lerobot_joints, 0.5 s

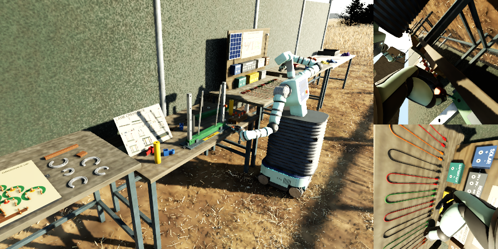R joints 103 141 -65 127 117 -93 3, 352 -535 350, -3 -72 -69, 89 30 -35, 15, tips 14 20 90, 14 59 92, 6 36 62. L joints 9 24 68 75 157 -135 -125, 360 544 33, 100 -6 -2, 6 100 0, 13, tips 14 -25 104, 21 -50 106, 6 -51 105. Torso joints 125. Base. Camera -501 2184 883, 59 -70 -41, -77 -64 -2
{"right_j1.pos": 103.2, "right_j2.pos": 140.6, "right_j3.pos": -65.3, "right_j4.pos": 126.7, "right_j5.pos": 117.4, "right_j6.pos": -92.8, "right_j7.pos": 3.0, "right_grip.pos": 18, "right_thumb_x.pos": 14.0, "right_thumb_y.pos": 20.2, "right_thumb_z.pos": 90.2, "right_index_x.pos": 14.3, "right_index_y.pos": 58.6, "right_index_z.pos": 92.0, "right_middle_x.pos": 5.5, "right_middle_y.pos": 36.1, "right_middle_z.pos": 62.0, "left_j1.pos": 9.1, "left_j2.pos": 24.2, "left_j3.pos": 68.4, "left_j4.pos": 75.0, "left_j5.pos": 157.1, "left_j6.pos": -135.0, "left_j7.pos": -125.1, "left_grip.pos": 16, "left_thumb_x.pos": 14.2, "left_thumb_y.pos": -25.4, "left_thumb_z.pos": 104.4, "left_index_x.pos": 21.0, "left_index_y.pos": -50.0, "left_index_z.pos": 105.7, "left_middle_x.pos": 5.7, "left_middle_y.pos": -51.3, "left_middle_z.pos": 104.9, "t1.pos": 124.8, "forward.pos": 0.0, "left.pos": 0.0, "turn_left.pos": 0.0}

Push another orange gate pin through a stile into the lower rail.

{"right_j1.pos": 103.1, "right_j2.pos": 140.5, "right_j3.pos": -65.3, "right_j4.pos": 126.6, "right_j5.pos": 117.4, "right_j6.pos": -92.8, "right_j7.pos": 3.0, "right_grip.pos": 18, "right_thumb_x.pos": 14.0, "right_thumb_y.pos": 20.1, "right_thumb_z.pos": 90.2, "right_index_x.pos": 14.9, "right_index_y.pos": 58.7, "right_index_z.pos": 91.3, "right_middle_x.pos": 5.5, "right_middle_y.pos": 36.2, "right_middle_z.pos": 62.2, "left_j1.pos": 10.5, "left_j2.pos": 24.3, "left_j3.pos": 68.5, "left_j4.pos": 74.2, "left_j5.pos": 155.8, "left_j6.pos": -134.6, "left_j7.pos": -125.7, "left_grip.pos": 1, "left_thumb_x.pos": 14.2, "left_thumb_y.pos": -37.4, "left_thumb_z.pos": 101.4, "left_index_x.pos": 19.0, "left_index_y.pos": -42.1, "left_index_z.pos": 102.9, "left_middle_x.pos": 5.3, "left_middle_y.pos": -47.5, "left_middle_z.pos": 103.4, "t1.pos": 124.8, "forward.pos": 0.0, "left.pos": -0.1, "turn_left.pos": 0.0}
